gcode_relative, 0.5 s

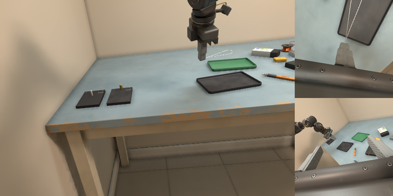R 412 -439 299, 68 73 -7, 69 -67 -28, 110. L 641 97 114, 32 -11 -94, -95 -6 -31, 0. Base. Camera -32 379 323, 89 -11 -44, -17 -98 -11

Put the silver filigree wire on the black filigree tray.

T2 G91 G1 X-7.4 Y-33.5 Z-71.9 A6.2 B16.5 C0.2 S0.0
